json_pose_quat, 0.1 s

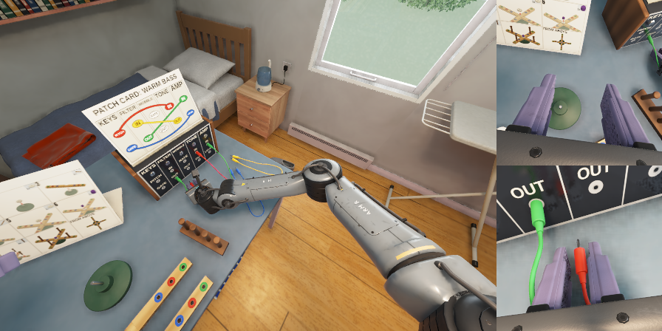R 677 -8 18, 81 19 -55, 23 -97 0, 22. L 459 328 355, 64 -8 -77, -12 -99 1, 50. Base. Camera 224 -36 687, 51 -29 -81, -49 -87 0
{"right": {"position": [0.677, -0.008, 0.018], "rotation": [0.055, -0.875, -0.101, -0.471], "gripper": 0.022}, "left": {"position": [0.459, 0.328, 0.355], "rotation": [0.023, 0.938, -0.055, 0.341], "gripper": 0.050}, "base": [0.000, 0.000, 0.000]}

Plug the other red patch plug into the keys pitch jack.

{"right": {"position": [0.677, -0.008, 0.017], "rotation": [0.055, -0.876, -0.102, -0.469], "gripper": 0.000}}
